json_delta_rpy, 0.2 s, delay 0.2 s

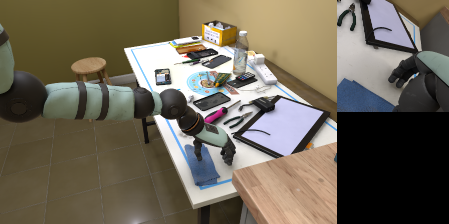R 485 31 30, 0 0 -100, 99 -16 0, 58, tips 15 11 124, 24 83 125, 5 83 125, -14 83 122, -36 83 109. Camera 229 -483 586, 20 80 -57, 96 -29 -6

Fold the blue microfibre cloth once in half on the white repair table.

{"arm": {"position": {"x": -1.1, "y": -6.6, "z": 18.1}, "rotation": {"roll": 0.6, "pitch": 2.8, "yaw": 0.0}}}
